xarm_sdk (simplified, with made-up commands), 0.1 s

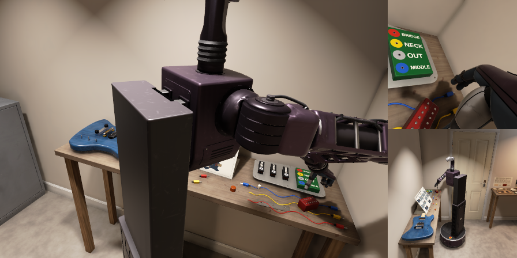R 537 -121 115, 0 0 -100, 97 -24 0, 81, tips 13 -8 104, 20 87 105, 5 87 106, -8 34 55, -18 33 50. Base. Camera -259 -413 657, 50 75 -44, 85 -53 7
arm.set_servo_cartesian([537.4, -120.9, 114.6, 179.9, -0.1, 76.3])
arm.set_gripper_position(850)
arm.move_thumb(13.0, -8.1, 103.7)
arm.move_index(20.5, 87.2, 104.7)
arm.move_middle(5.3, 86.9, 105.8)
arm.move_ring(-8.3, 34.0, 55.3)
arm.move_little(-18.0, 32.7, 50.2)
base.move(0.0, 0.0, 0.0)

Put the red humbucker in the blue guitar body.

arm.set_servo_cartesian([536.5, -119.6, 80.0, 179.9, -0.1, 76.3])
arm.move_middle(5.2, 87.5, 105.8)
arm.move_ring(-8.3, 34.4, 55.1)
arm.move_little(-17.8, 32.7, 49.8)
